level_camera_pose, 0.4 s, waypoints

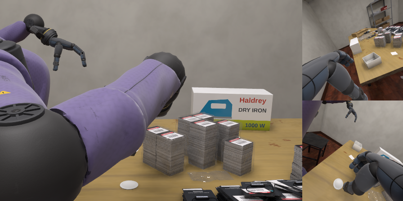R -34 219 600, -19 97 11, -3 -12 99, 39, tips 17 13 105, 26 68 107, 7 68 107. L -292 113 1109, 22 94 -26, -96 16 -21, 83, tips 17 11 104, 26 -92 107, 7 -92 107. Camera 326, 0 21 98, 100 -1 0
R492555400481597511497488599039t500500500i500500500m500500500 L427528527522594474404516479083t500500500i500500500m500500500

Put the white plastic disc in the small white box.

R488569403499600501454498589039 Lm500500499
